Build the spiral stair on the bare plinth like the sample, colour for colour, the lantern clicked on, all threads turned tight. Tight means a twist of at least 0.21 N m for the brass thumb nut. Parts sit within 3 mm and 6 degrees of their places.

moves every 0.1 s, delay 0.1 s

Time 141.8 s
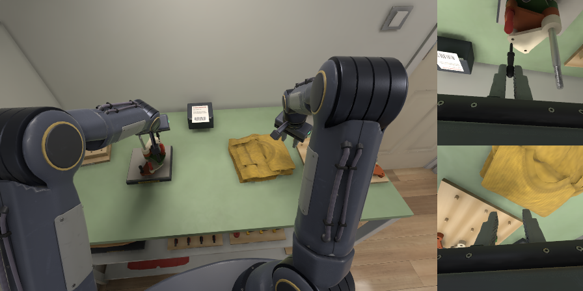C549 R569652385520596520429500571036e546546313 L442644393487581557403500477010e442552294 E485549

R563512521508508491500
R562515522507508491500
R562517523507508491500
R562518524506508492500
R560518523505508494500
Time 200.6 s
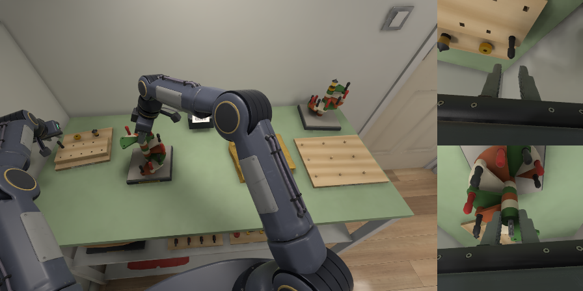C549 R431644382460591499501500400025e511571331 L334661400473581552412500453025e391600303 E485549

L502506498
L501513498
L501517499
L501514499
L502510499501500500482
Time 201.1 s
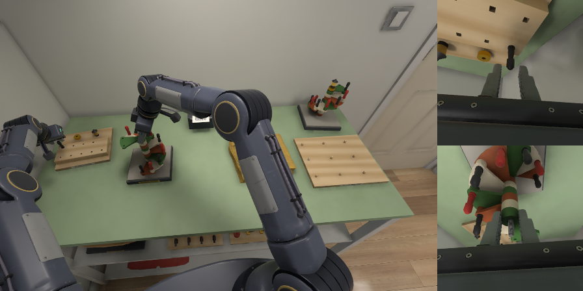C549 R431644382460592500500500400025e511571330 L334667399473581552412500453025e391602303 E485549

hold
L501500498
hold
hold
hold
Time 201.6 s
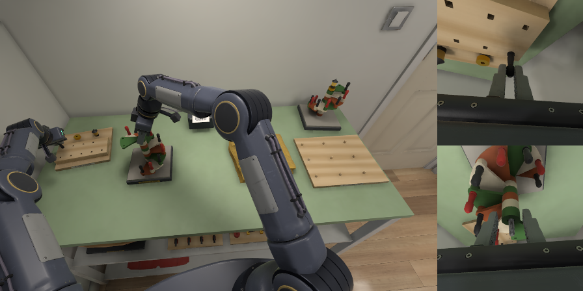C549 R431644382460592500500500400036e511571330 L334669399473581552412501453011e390603303 E485549

hold
R503495499
R506488499 L502498499500500500490
R511477499 L502493499
R518470499500501500500 L502486499
R533472496499506498500 L502475499
